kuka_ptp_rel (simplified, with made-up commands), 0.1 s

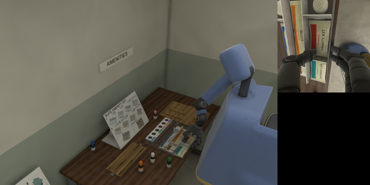R joints 68 76 -112 141 -53 -48 -39, 387 -369 29, 23 0 -97, -97 1 -23, 42, tips 0 -33 177, 15 32 178, -15 32 178. Torso joints 872. Base. Camera -95 1083 1365, 47 -72 -52, -84 -55 0

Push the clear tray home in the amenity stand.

PTP_REL {A1 0.13, A2 -0.17, A3 0.36, A4 -0.47, A5 0.03, A6 0.30, A7 -0.20}
GRIP(41.9)
